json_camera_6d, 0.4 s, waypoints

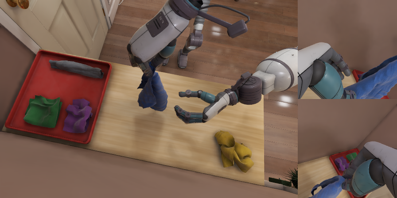R 4 -86 448, -3 29 96, -92 37 -14, 0, tips 22 51 153, 31 65 156, 6 58 153. L 124 12 627, -92 -24 31, 33 -90 28, 39, tips 21 -29 153, 29 -87 154, 6 -88 154. Base. Camera 765, 3 -29 -96
{"right": {"position": [0.004, -0.086, 0.448], "rotation": [0.393, 0.884, -0.255, -0.919, 0.369, -0.139], "gripper": 0.000, "thumb": [0.022, 0.051, 0.153], "index": [0.031, 0.065, 0.156], "middle": [0.006, 0.058, 0.153]}, "left": {"position": [0.124, 0.012, 0.627], "rotation": [-0.216, -0.358, -0.909, 0.329, -0.903, 0.277], "gripper": 0.039, "thumb": [0.021, -0.029, 0.153], "index": [0.029, -0.087, 0.154], "middle": [0.006, -0.088, 0.154]}, "base": [0.000, 0.000, 0.000]}

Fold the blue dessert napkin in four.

{"right": {"position": [0.006, -0.088, 0.447], "rotation": [0.281, 0.923, -0.261, -0.959, 0.262, -0.107], "gripper": 0.000, "thumb": [0.026, 0.086, 0.136], "index": [0.028, 0.038, 0.142], "middle": [0.007, 0.050, 0.148]}, "left": {"position": [0.118, 0.013, 0.626], "rotation": [-0.198, -0.351, -0.915, 0.325, -0.904, 0.276], "gripper": 0.039, "thumb": [0.021, -0.028, 0.153], "index": [0.029, -0.087, 0.154], "middle": [0.006, -0.088, 0.154]}, "base": [0.000, 0.000, 0.000]}
